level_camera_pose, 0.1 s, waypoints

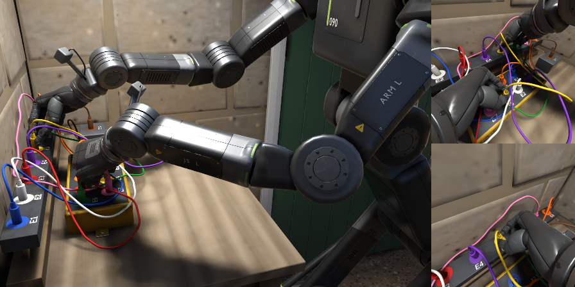R -388 333 763, -33 79 -51, -85 -2 53, 1, tips 17 35 124, 16 56 126, 6 45 63, -10 43 56, -22 42 51. L -228 381 712, 1 79 61, 100 1 -3, 0, tips 17 -36 124, 16 -58 126, 6 -45 63, -10 -43 56, -22 -42 51. Base. Camera 460, 1 41 91, 100 -2 0
R403583441467579449415498553001t500500500i500500500m500500500r500500500l500500500 L443595428501579561600501497000t500500500i500500500m500500500r500500500l500500500 B500500500

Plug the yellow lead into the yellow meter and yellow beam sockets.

R403583441468580449415500553000t502530487i505471485m500500502r500499502 L444600427504579561600498497000t505457475i510544471m500500501r501500500l501501500 B499500500
